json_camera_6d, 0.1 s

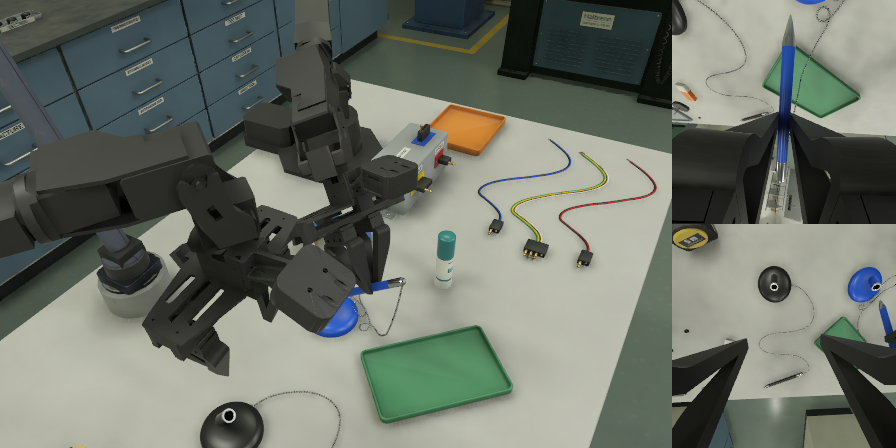R -82 108 507, 8 73 67, 51 -61 61, 66. L 42 70 648, 32 94 14, 76 -34 56, 9. Camera 1428, -6 -76 -64
{"right": {"position": [-0.082, 0.108, 0.507], "rotation": [-0.857, -0.296, 0.421, 0.509, -0.611, 0.606], "gripper": 0.066}, "left": {"position": [0.042, 0.070, 0.648], "rotation": [-0.569, 0.070, 0.819, 0.758, -0.341, 0.556], "gripper": 0.009}}

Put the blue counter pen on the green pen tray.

{"right": {"position": [-0.082, 0.108, 0.507], "rotation": [-0.857, -0.296, 0.422, 0.509, -0.612, 0.605], "gripper": 0.066}, "left": {"position": [0.055, 0.076, 0.644], "rotation": [-0.681, 0.027, 0.732, 0.686, -0.328, 0.650], "gripper": 0.000}}
